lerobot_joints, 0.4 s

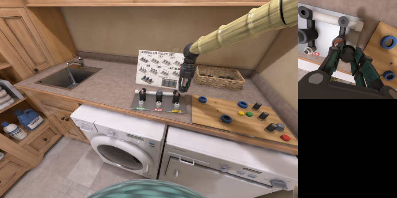R joints 142 20 27 99 -38 -57 40, 759 -162 147, -1 0 -100, -9 -100 1, 31. Torso joints 660. Base. Camera 135 8 558, 76 7 -65, 10 -100 0
{"j1.pos": 141.6, "j2.pos": 19.6, "j3.pos": 27.1, "j4.pos": 99.1, "j5.pos": -38.1, "j6.pos": -57.5, "j7.pos": 40.1, "grip.pos": 27, "t1.pos": 659.8, "forward.pos": 0.0, "left.pos": 0.0, "turn_left.pos": 0.0}

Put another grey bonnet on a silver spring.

{"j1.pos": 140.1, "j2.pos": 17.9, "j3.pos": 29.2, "j4.pos": 97.9, "j5.pos": -37.8, "j6.pos": -57.5, "j7.pos": 37.3, "grip.pos": 1, "t1.pos": 659.9, "forward.pos": 0.1, "left.pos": 0.0, "turn_left.pos": 0.0}
